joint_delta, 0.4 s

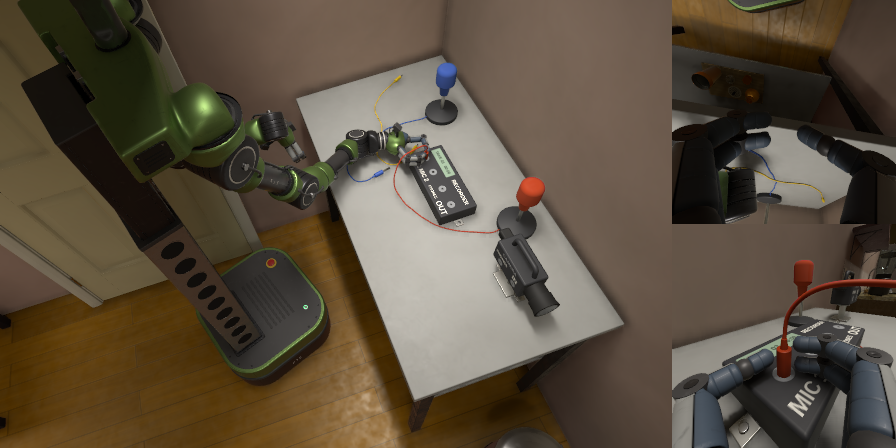R joints -20 22 50 79 51 16, 686 -236 922, 35 -94 1, -93 -35 10, 19, tips 0 -19 129, 12 17 130, -12 17 130. L joints -42 -11 123 -44 -112 -74, 380 67 906, 26 -10 -96, 25 97 -4, 25, tips 0 22 130, 12 -20 131, -12 -20 131. Torso joints 660. Base. Camera -52 -898 2134, 25 46 -85, 79 -60 -9

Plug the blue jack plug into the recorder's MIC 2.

R491499503505507496507t500496501i500504500m500504500 L500500500500500500499t500500500i500500500m500500500 B500500500
